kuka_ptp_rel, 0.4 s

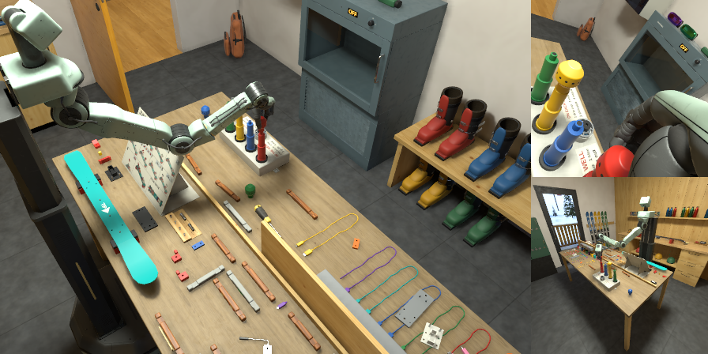R joints 17 50 72 30 -97 -45, 782 -91 1103, 0 0 -100, 78 63 0, 37, tips 20 27 148, 31 83 149, 7 83 150, -13 51 68. Torso joints 705. Base. Camera -78 -1358 2298, 40 58 -71, 82 -57 0

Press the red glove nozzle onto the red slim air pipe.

PTP_REL {A1 -0.02, A2 -0.59, A3 -0.67, A4 -0.09, A5 1.08, A6 -0.62}
GRIP(22.1)
SET_thumb({thumb_x -1.7, thumb_y -8.4, thumb_z 4.7})
SET_index({index_x 0.7, index_y 3.0, index_z 1.2})
SET_middle({middle_x 0.7, middle_y 3.2, middle_z 1.9})
SET_ring({ring_x 0.0, ring_y 1.1, ring_z -1.1})
